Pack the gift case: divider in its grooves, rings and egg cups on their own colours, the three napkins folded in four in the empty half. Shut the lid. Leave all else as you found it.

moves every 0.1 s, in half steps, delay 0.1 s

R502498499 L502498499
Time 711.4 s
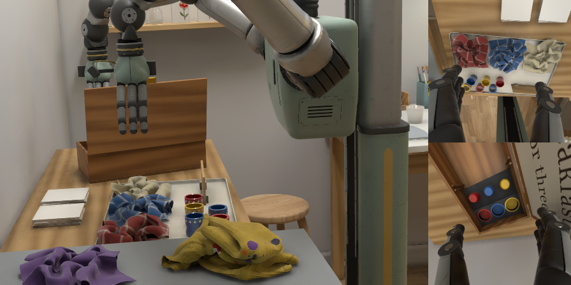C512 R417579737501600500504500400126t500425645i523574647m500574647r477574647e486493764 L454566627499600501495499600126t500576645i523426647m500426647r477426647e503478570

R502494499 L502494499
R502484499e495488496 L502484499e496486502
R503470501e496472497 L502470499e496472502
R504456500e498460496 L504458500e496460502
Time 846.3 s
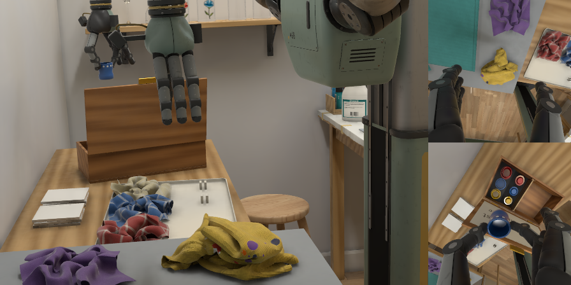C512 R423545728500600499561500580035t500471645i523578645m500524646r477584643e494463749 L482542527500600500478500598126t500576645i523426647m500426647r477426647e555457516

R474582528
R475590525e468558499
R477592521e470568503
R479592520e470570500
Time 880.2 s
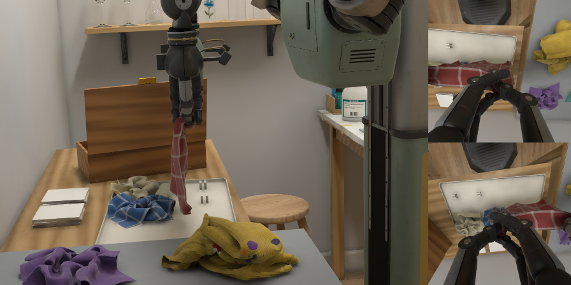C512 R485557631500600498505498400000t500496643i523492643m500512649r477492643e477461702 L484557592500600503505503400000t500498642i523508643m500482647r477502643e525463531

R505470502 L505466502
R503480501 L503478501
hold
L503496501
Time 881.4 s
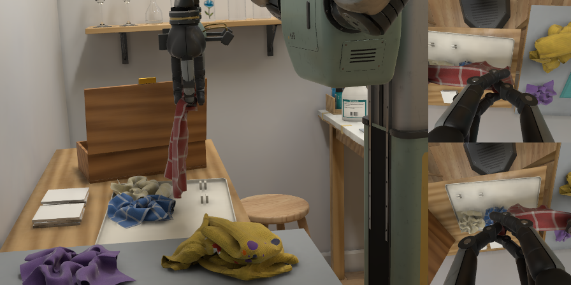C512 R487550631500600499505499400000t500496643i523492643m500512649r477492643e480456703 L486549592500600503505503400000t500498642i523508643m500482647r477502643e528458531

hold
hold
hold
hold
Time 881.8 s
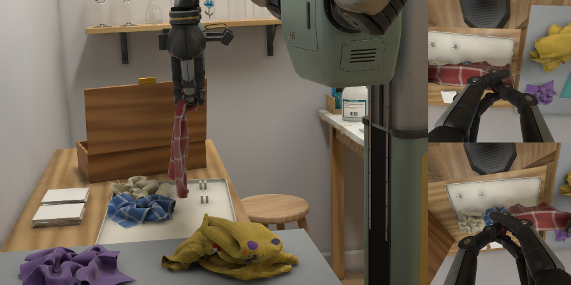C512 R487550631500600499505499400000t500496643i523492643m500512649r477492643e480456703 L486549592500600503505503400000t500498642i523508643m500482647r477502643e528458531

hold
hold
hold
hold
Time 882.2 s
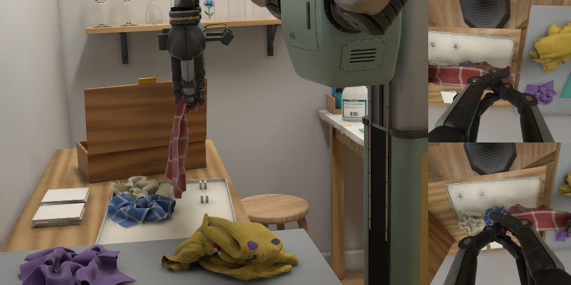C512 R487550631500600499505499400000t500496643i523492643m500512649r477492643e480456703 L486549592500600503505503400000t500498642i523508643m500482647r477502643e528458531

hold
hold
hold
hold
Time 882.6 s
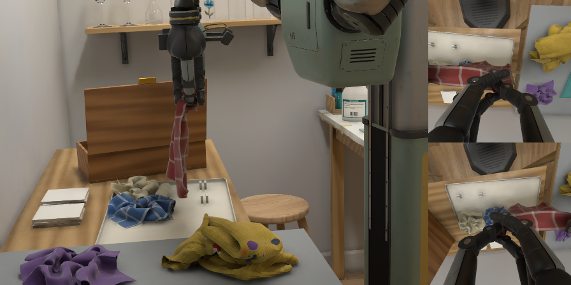C512 R487550631500600499505499400000t500496643i523492643m500512649r477492643e480456703 L486549592500600503505503400000t500498642i523508643m500482647r477502643e528458531

hold
hold
hold
hold
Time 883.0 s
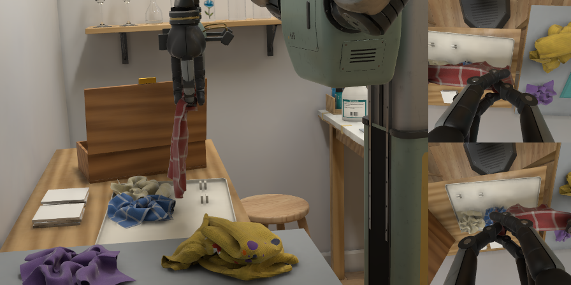C512 R487550631500600499505499400000t500496643i523492643m500512649r477492643e480456703 L486549592500600503505503400000t500498642i523508643m500482647r477502643e528458531

hold
hold
hold
hold
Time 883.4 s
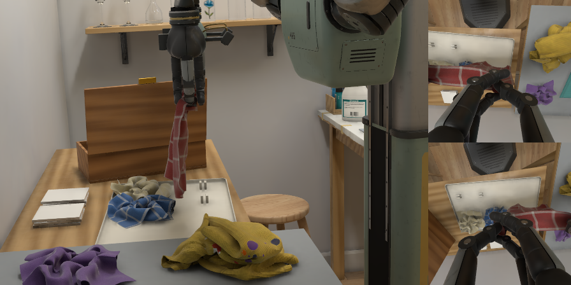C512 R487550631500600499505499400000t500496643i523492643m500512649r477492643e480456703 L486549592500600503505503400000t500498642i523508643m500482647r477502643e528458531

hold
hold
hold
hold
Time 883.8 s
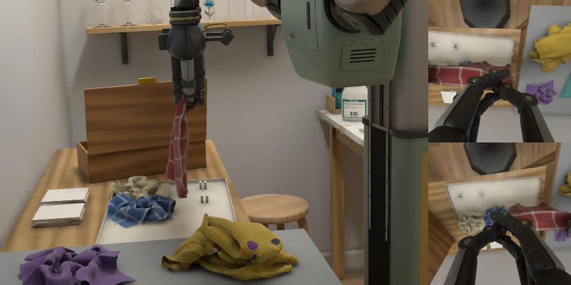C512 R487550631500600499505499400000t500496643i523492643m500512649r477492643e480456703 L486549592500600503505503400000t500498642i523508643m500482647r477502643e528458531

hold
hold
hold
hold
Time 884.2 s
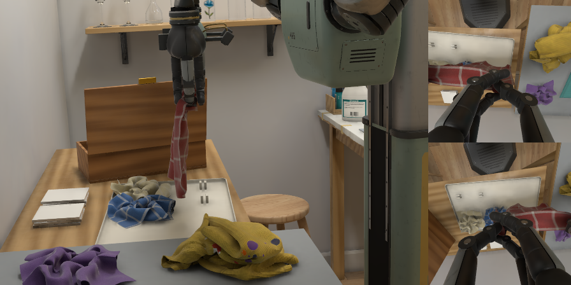C512 R487550631500600499505499400000t500496643i523492643m500512649r477492643e480456703 L486549592500600503505503400000t500498642i523508643m500482647r477502643e528458531

hold
hold
hold
hold
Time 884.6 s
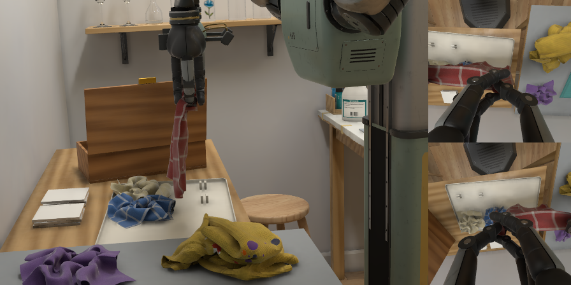C512 R487550631500600499505499400000t500496643i523492643m500512649r477492643e480456703 L486549592500600503505503400000t500498642i523508643m500482647r477502643e528458531

hold
hold
hold
hold
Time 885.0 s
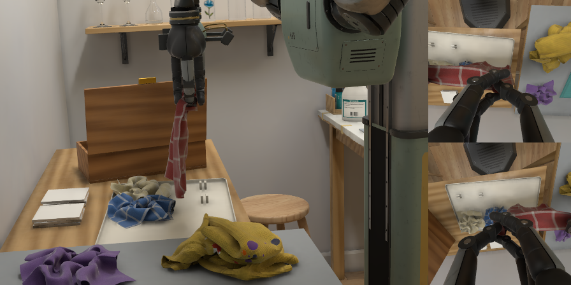C512 R487550631500600499505499400000t500496643i523492643m500512649r477492643e480456703 L486549592500600503505503400000t500498642i523508643m500482647r477502643e528458531

hold
hold
R506502503 L506502503
R514506504 L514506504
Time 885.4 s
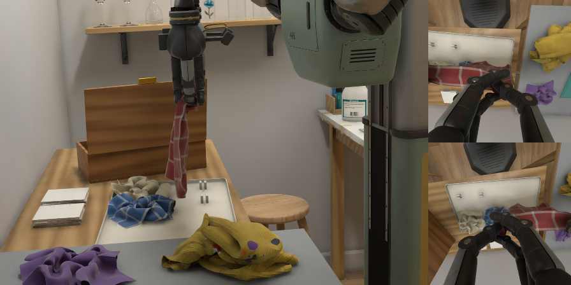C512 R487550631500600499505499400000t500496643i523492643m500512649r477492643e480456703 L486549592500600503505503400000t500498642i523508643m500482647r477502643e528458531

R524512503 L524514503
R534520504 L533520503
R541526505 L541524505
R546528505 L546526505
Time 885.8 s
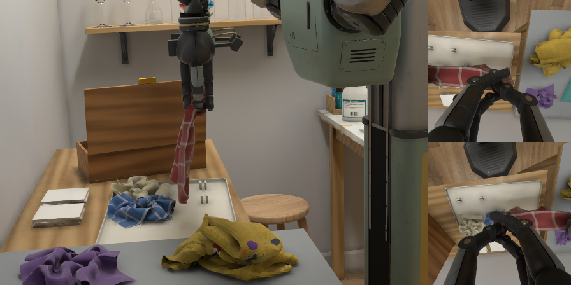C512 R492554631500600499505499400000t500496643i523492643m500512649r477492643e479458702 L491553592500600503505503400000t500498642i523508643m500482647r477502643e529460530

R548530506 L548530506
R548532506e493512479 L548530506
R546530505e493510479 L547528507
R543530504499500498500e492514477 L544530506
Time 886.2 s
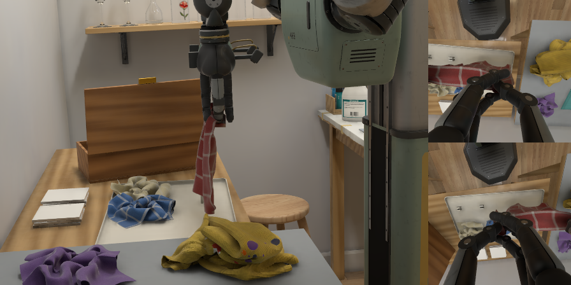C512 R502560632500600499504499400000t500496643i523492643m500512649r477492643e478460698 L501559593500600503505503400000t500498642i523508643m500482647r477502643e529463527

R536532503e492518477 L534532504
R525534505 L525532505
R514532504 L515530503
R504530503 L505530502e487514505
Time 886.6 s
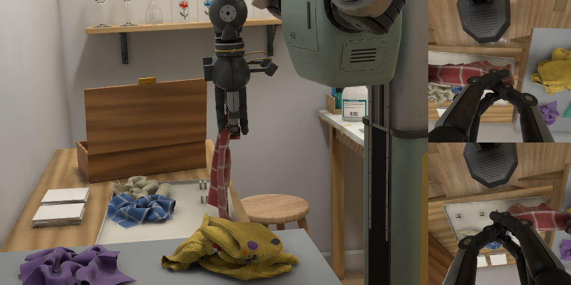C512 R509568633500600498505498400000t500496643i523492643m500512649r477492643e476464693 L508567594500600503505503400000t500498642i523508643m500482647r477502643e527466526

R496528502 L496528500
R489524501 L489524501
R482522501 L483522502
R478522501 L478522501
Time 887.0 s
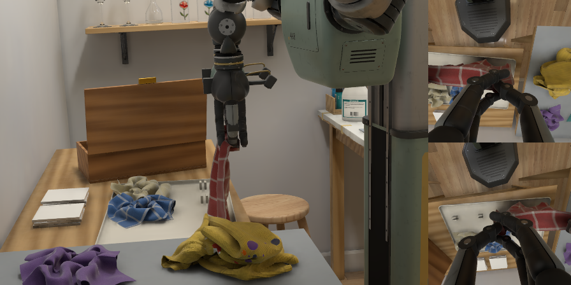C512 R507574633501600498505498400000t500496643i523492643m500512649r477492643e474468691 L506573594500600503505503400000t500498642i523508643m500482647r477502643e524469527

R475520500 L478520501
R475520500 L475520500
R475520500499500503500 L475520500
R476520502 L476520502
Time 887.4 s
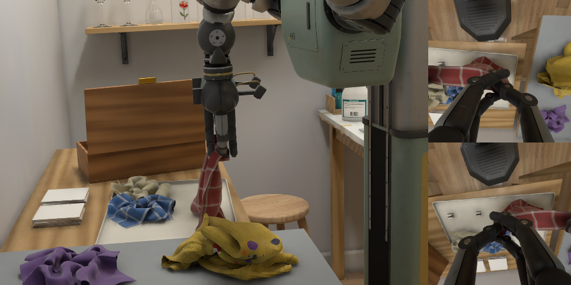C512 R501579632501600498505498400000t500496643i523492643m500512649r477492643e472472692 L500578593500600503505503400000t500498642i523508643m500482647r477502643e521473528

R476520502 L478520501
R476520502 L477518499
R475520500e495510503 L476520502
R475520500 L476520502
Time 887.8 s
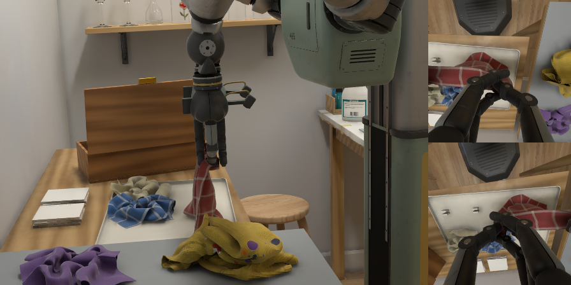C512 R496583632500600498505498400000t500496643i523492643m500512649r477492643e471476693 L495582593500600503505503400000t500498642i523508643m500482647r477502643e518477529

R475520500 L475520500
R476520502 L477520499
R475520500 L478520501e488510511
R478520501 L476520502
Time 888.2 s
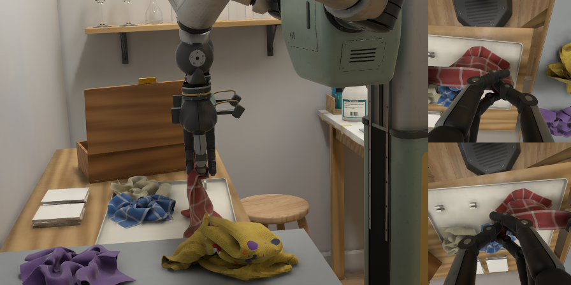C512 R490588632500600498505498400000t500496643i523492643m500512649r477492643e470478694 L489587593500600503505503400000t500498642i523508643m500482647r477502643e515480531

R478520501 L476520502
R475520500 L477520499
R475520500 L477520499
R476520502 L478520501
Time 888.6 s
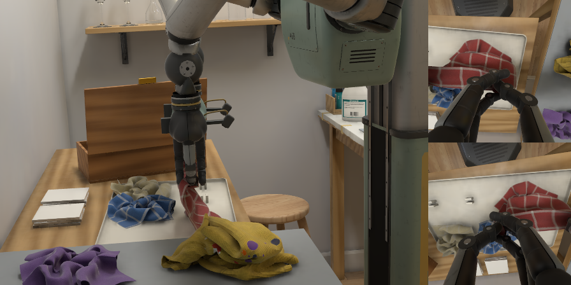C512 R484593632500600498505498400000t500496643i523492643m500512649r477492643e469482694 L483592592500600503505503400000t500498642i523508643m500482647r477502643e512482533

R480518501 L478518501
R482514501 L482514501
R488510499 L489510501
R494506501 L494506501
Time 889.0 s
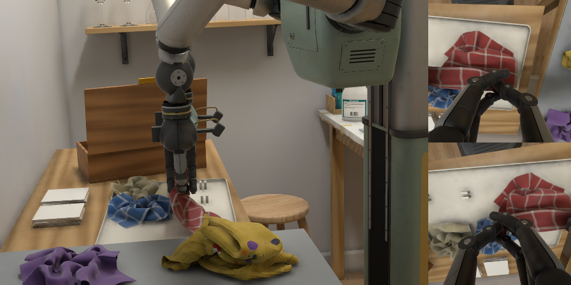C512 R479597631500600498505498400000t500496643i523492643m500512649r477492643e468485694 L479596592500600503505503400000t500498642i523508643m500482647r477502643e510485535

R498502501
hold
hold
R505490502 L504490500
R510482502501500497500e504484498 L509482500
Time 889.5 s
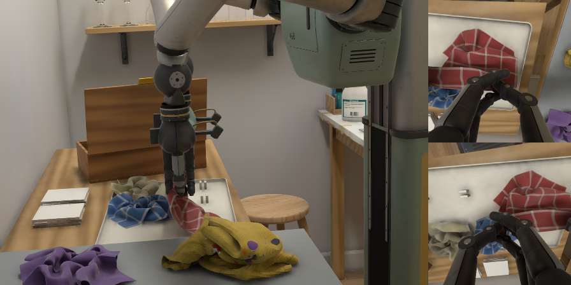C512 R479597631500600498505498400000t500496643i523492643m500512649r477492643e468486694 L478596592500600503505503400000t500498642i523508643m500482647r477502643e509486535

R517470502 L515470503501502497500
R523458501501500497500 L522458502500502496500
R528446501500500496500 L526446502500500496500e516466496
R531440504499500494500 L530440502499500494500e520460494
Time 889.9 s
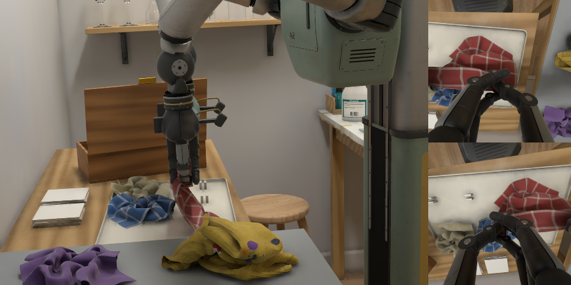C512 R482590631502600498505498400000t500496643i523492643m500512649r477492643e469481695 L482589592502600503504503400000t500498642i523508643m500482647r477502643e511483534

R531438504501500493500 L531438504499500494500e520464494
R531438504502500495500 L531438504499500494500e521466493
R535442502501500493500 L533440503501498493500e521468493
R538444502500500491500 L538442502502500490500e523470492
